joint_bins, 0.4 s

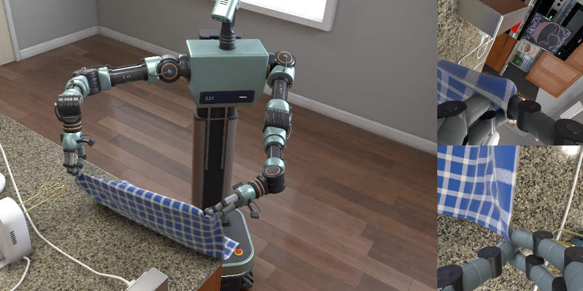R joints 14 83 91 83 -90 28, 475 -582 1101, 24 0 -97, 87 -45 21, 0, tips 0 -4 144, 12 9 145, -12 5 148. L joints 67 -17 24 69 -53 128, 756 -164 1129, 37 -91 -18, 50 3 87, 0, tips 0 4 145, 12 -5 148, -12 -4 147. Torso joints 739. Camera 1742 -362 2061, -81 17 -56, 17 98 6

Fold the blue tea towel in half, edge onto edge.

123 129 129 127 131 129 0 128 128 128 128 128 128 128 128 128 126 128 127 127 131 124 0 128 128 128 128 128 128 128 128 128 128
